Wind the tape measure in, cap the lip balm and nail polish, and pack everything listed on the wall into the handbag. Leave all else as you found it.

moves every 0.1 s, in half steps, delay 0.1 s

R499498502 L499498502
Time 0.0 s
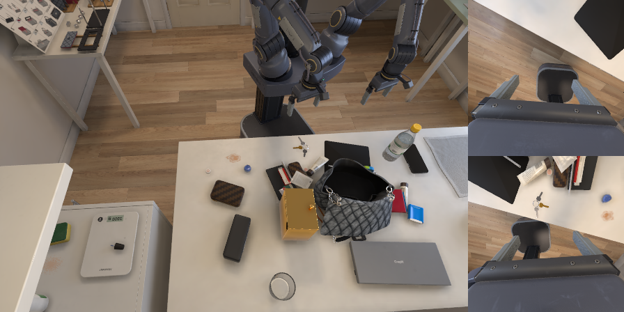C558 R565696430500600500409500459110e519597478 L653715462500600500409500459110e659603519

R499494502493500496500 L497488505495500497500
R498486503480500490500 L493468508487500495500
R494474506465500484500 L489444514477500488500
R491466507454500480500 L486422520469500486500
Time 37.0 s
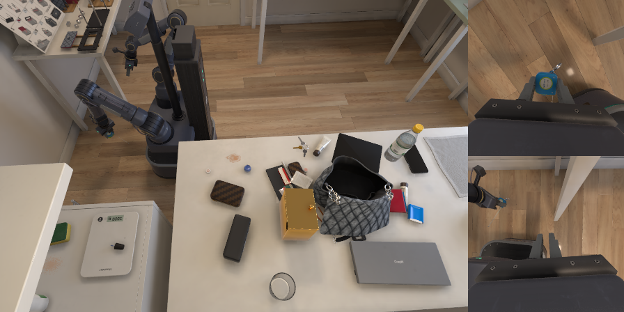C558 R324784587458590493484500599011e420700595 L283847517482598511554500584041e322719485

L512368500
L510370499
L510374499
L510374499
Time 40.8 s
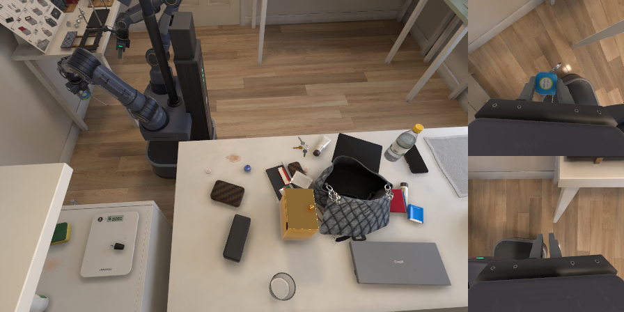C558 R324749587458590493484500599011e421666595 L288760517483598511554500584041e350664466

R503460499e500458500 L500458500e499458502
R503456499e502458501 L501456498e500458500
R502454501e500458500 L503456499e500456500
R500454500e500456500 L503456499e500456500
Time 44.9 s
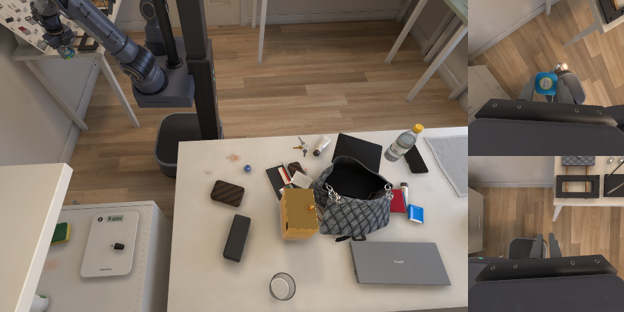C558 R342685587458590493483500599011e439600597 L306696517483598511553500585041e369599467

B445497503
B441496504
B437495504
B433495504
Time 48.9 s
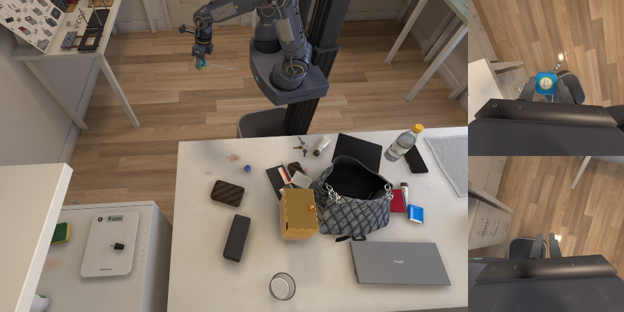C558 R475684568462590481456500590011e565600604 L461695491480598506527500596041e535599460

B500519569
B500520571
B500521577
B500522580
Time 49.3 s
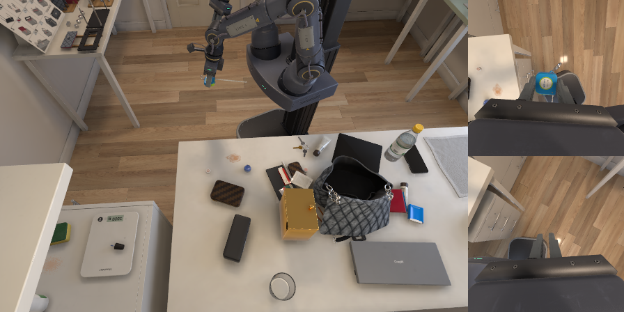C558 R473684540466590474438500579011e553600595 L475696462479598502506500600041e554599448

B500523584
B500523584
B499523586
B499525589
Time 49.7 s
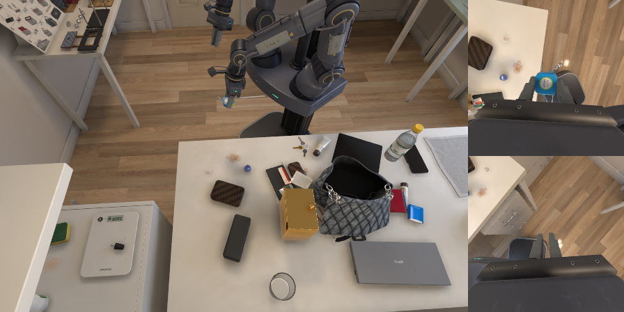C558 R477684508474590466421500561011e541600581 L498695433479598496481500598041e578599438

B500525587
B500525588
B500523586
B499523584
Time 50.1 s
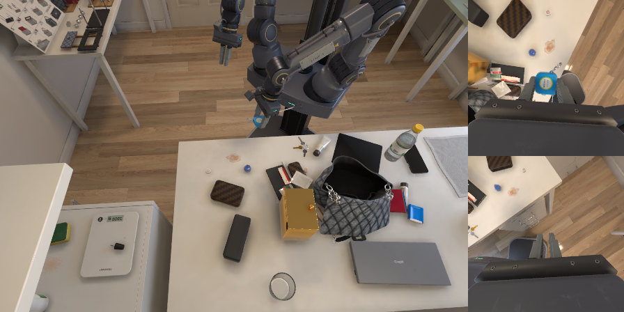C558 R490684477483591461408500539011e534600563 L529696409481598491457499590041e605599435

B500523584
B500522579
B500521576
B500520574
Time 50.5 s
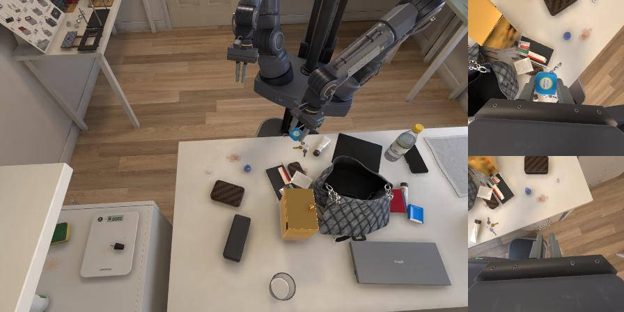C558 R508684452493591458401500516011e531600546 L563696395484598487437500578041e631599438

B500519568
B500518565
B500516559
B500515554
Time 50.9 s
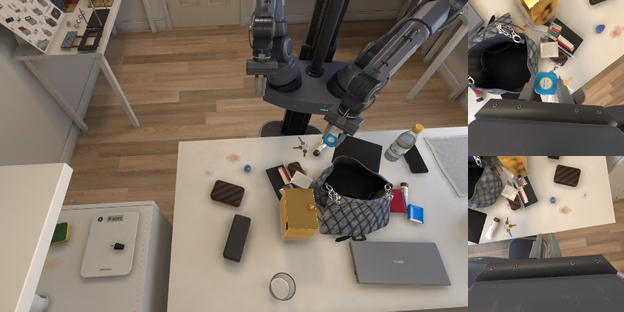C558 R527684435501590457400500497011e531600532 L592695390486598484423500564041e650599445

B500513547
B500511541
B500510536
B500508529
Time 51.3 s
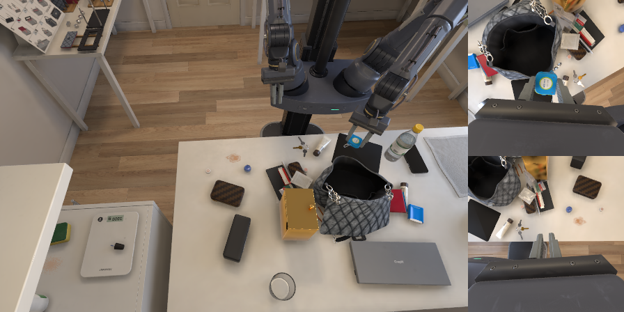C558 R541684426506590458401500485011e533600523 L611695390488598483416500554041e661599452

B501506522
B501504514
hold
hold
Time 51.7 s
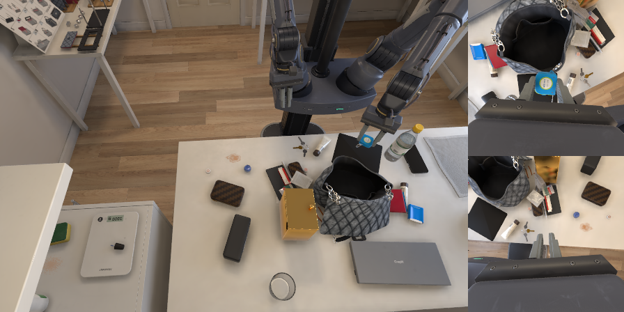C558 R547684423508590458402500480011e534600519 L618695390489598482413500550041e666599454

hold
hold
hold
L499502502507486497500
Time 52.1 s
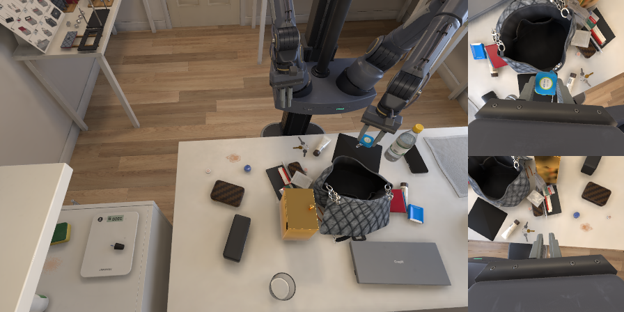C558 R547684424508590458402500480011e534600520 L618695390489598482413500550041e666599454

L496508500516470493500
L492514498528452489500
R504500500 L489516498536438487500
R524504491503506495500 L489518498543428486500
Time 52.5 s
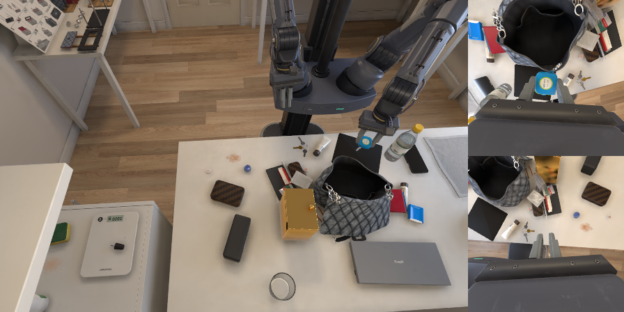C558 R547684424508590458402500480011e534600520 L616698390500600499402500520041e657602446

R550508479504514489500 L488520497545428492500
R582514465507524481500 L488522497546426497500
R603518456509530477500 L489520498545426503500
R611520454508530475500 L488518500543426509500
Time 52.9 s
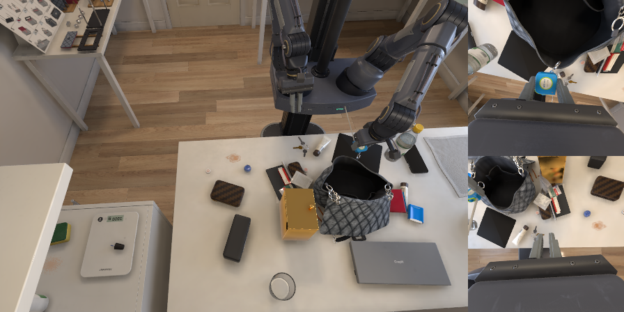C558 R561687417512591461401512496011e531596504 L613702389496595531405506468041e649612433

R607518457507530476500 L489518498540430515500
R603516459505530475500 L488516500535434519500
R604516458504530474500 L488516500533436522500
R604516458501528475500e499522365 L488516500531436526500
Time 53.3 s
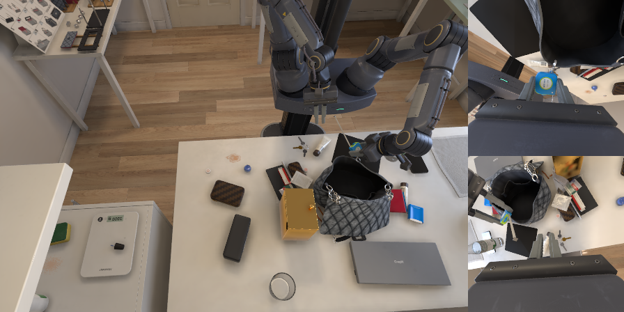C558 R583691407520590461406529518011e521598474 L611706388465581546431511429041e655620425

R607518457501530475500 L489516498528436528500
R598516461500528477500 L492514498521442527500
R574512470500522481500 L495510497515456521500
R545506483500514488500 L496504500511474513500
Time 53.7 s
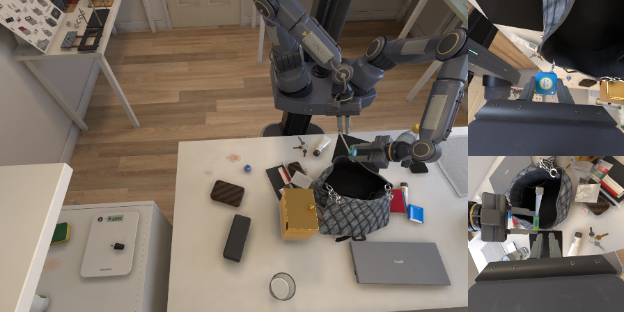C558 R603695398526587457416543534011e529601452 L609710387434564538462516409041e666623424

R519502492500508493500
hold
L499500502498500499500
hold
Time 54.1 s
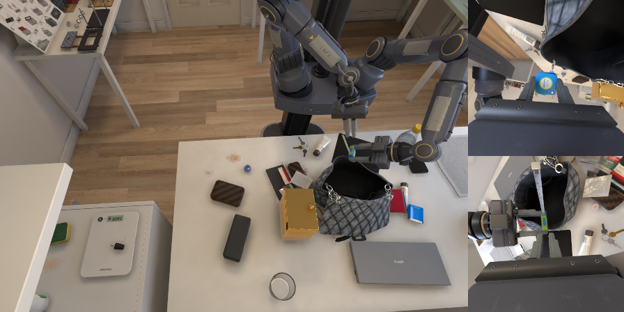C558 R605695397528586456419545537011e530602451 L608710387431562536466517407041e667623423

hold
L499498502500500500500
hold
hold
L498498503
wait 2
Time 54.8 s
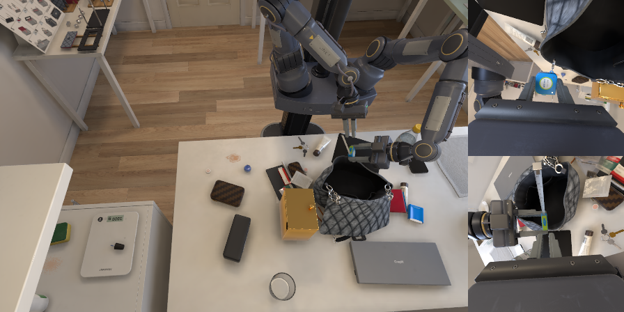C558 R605695397528586456419545537011e530602451 L608710388431562536466517407041e667623424

L501498503
hold
R500500500
R499508483
R495518462
R494526455501500503500
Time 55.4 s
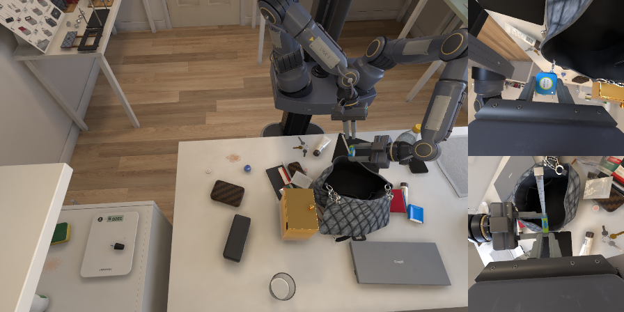C558 R605697393528586457419545537011e531603447 L608710388431562536466517407041e667623424

R497526459
R502522473
R506518490498500499489
R506512501
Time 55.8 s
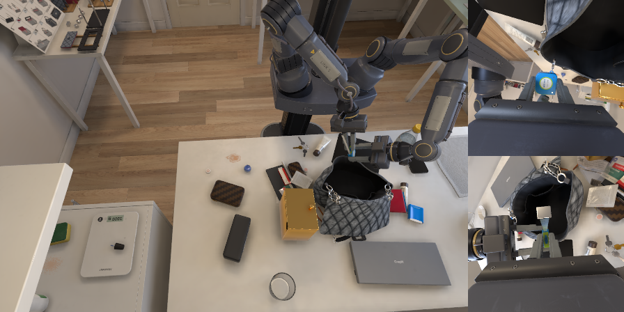C558 R605702386527586457418544537011e533606441 L608710388431562536466517407041e667623424

hold
hold
hold
hold
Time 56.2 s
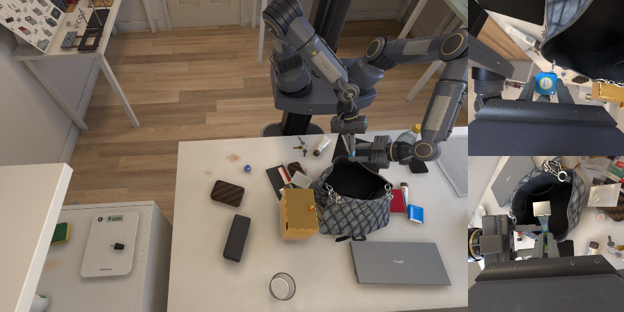C558 R605703386527586456418544537006e533606441 L608710388431562536466517407041e667623424

hold
R503498507
R503498511
R505496515
R507496516
L499498497
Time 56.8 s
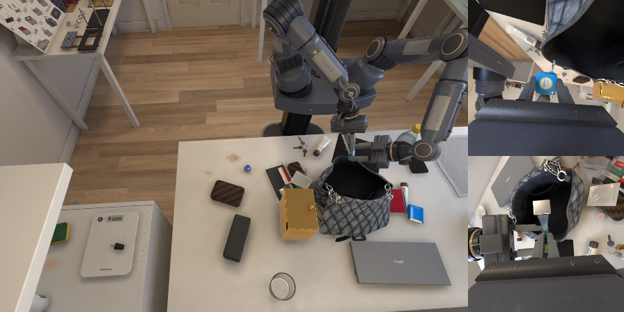C558 R606703387526586456419544537006e534606442 L608710388431562537465517408041e667623424

R504498509501500498514
hold
hold
hold
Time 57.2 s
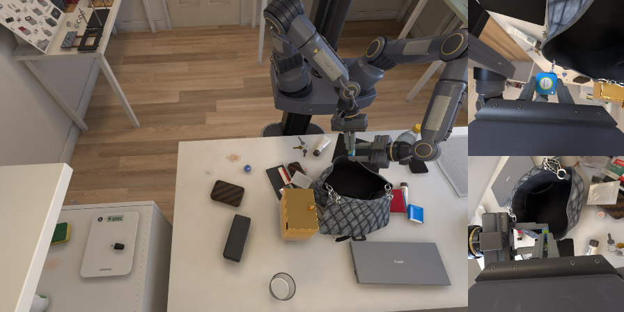C558 R606703388527586456419545538010e534605442 L608710388431562537466517408041e667623424

hold
hold
hold
hold
R488476509
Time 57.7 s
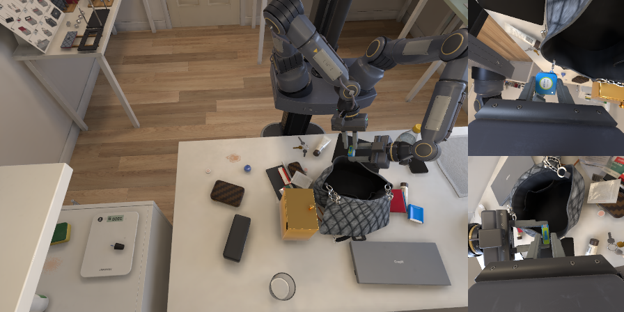C558 R606703389527586456419545538020e534605442 L608710388431562536466517407041e667623424

R469460517502498501520
R432476516504492505500e442496542
R403510507507486509500 L501496503
R382530499510482511500 L507488504496508495500
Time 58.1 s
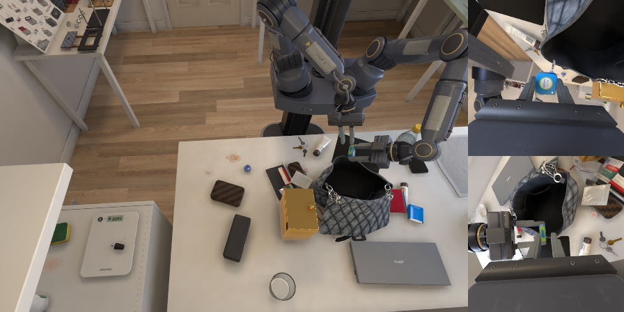C558 R596698391527587459416542535020e524604451 L608710388431562536466517407041e667623424

R380536498511480509500 L517480510489518487500
R375540498511480509500 L533488519480534472500
R373542499510480511500e436530518 L546502528468548460500
R375540498510480511500e438534514 L556512531459558455500
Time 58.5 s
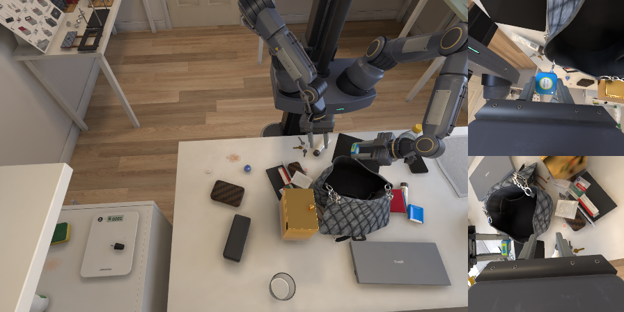C558 R571706391526592470410534527040e511608456 L613708390447575540453513413041e662616429

R373540499510480511500e443534513 L560516531454562456500
R373540499509480512500e449534511 L565530532449564460500
R375540498509480512500e454536507 L563550531448562467500
R373540499509480512500e455538506 L561578530445560472500
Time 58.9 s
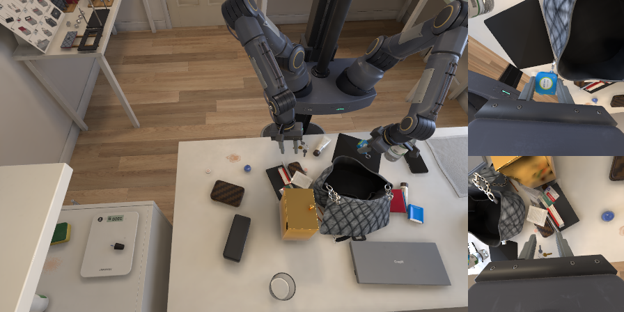C558 R545715390523595480405526515040e499616459 L626713396487596524421504438041e657606440

R375538498508480514500e460538504 L558598528445556479500
R374540500507480516500e462540501 L552606526449550484500
R377540499505482515500 L539600521458542489500
R374540497506482513500 L522588513474526494500
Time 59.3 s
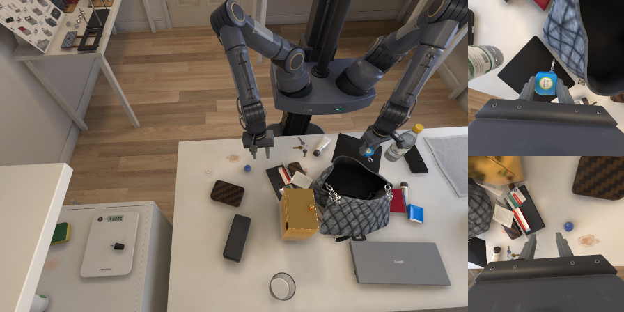C558 R518723390516598489401517503040e491624460 L637733401503599488404500472041e647606440

R374540497506480513500 L509576508489510498500
R375540498507480516500 L503560502498502499500
R379538500507482516500e473548491 L502540501498500499513
R379536500505482515500e471554490 L503522502
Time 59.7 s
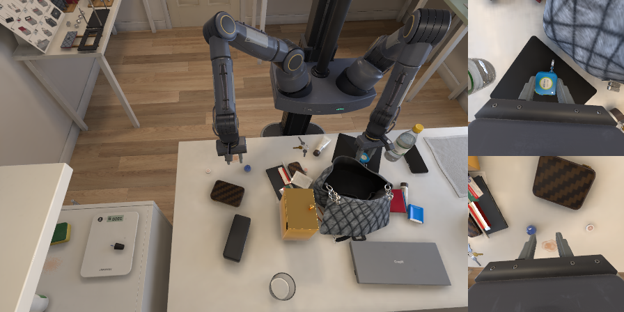C558 R492732390508600495401508489040e485633459 L639748402504598480402500480041e635615432

R384534499504482512500e475554487 L501502503
R410528498504484512500e485542486 L502478501
R440518499502490508500 L502456501
R469506500 L502434501
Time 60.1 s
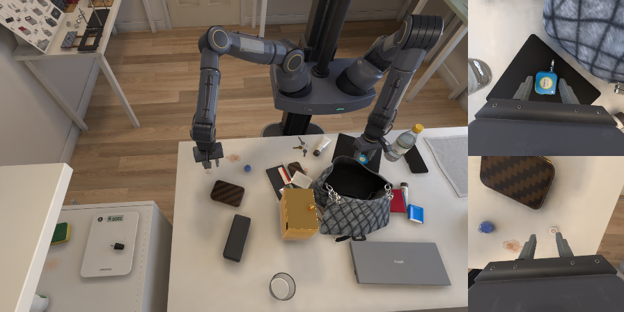C558 R470740390501600500403501478040e481642457 L639747402504598479402500480054e637613435

R490500501501498503500 L501422503
L503430502
L503454502
R502498501 L502476501
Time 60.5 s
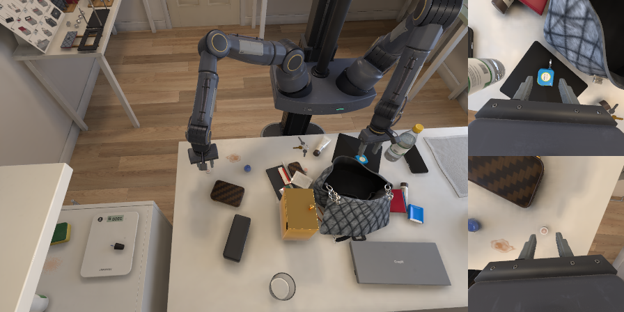C558 R467740390500600501403500476040e481643457 L639733402504598479402500480054e646603445

hold
hold
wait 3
R502496501 L503500502
L504500500
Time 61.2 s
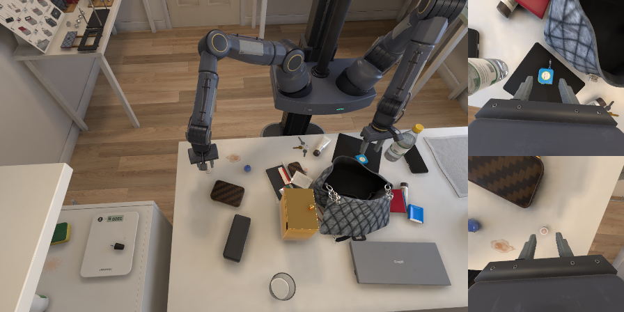C558 R467740390499600500403500476040e481643457 L639731402504598479402500480054e647603446

hold
hold
hold
R505514503
R509530505498500499500
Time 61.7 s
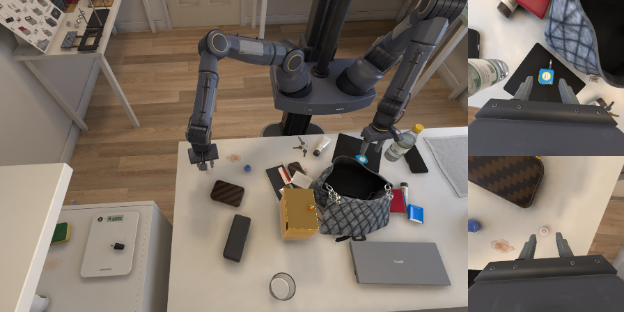C558 R467740390499600500403500477040e481643456 L639731402504598479402500480054e647603446

R509540505
R504538505
R503532502
R503524502500500500460
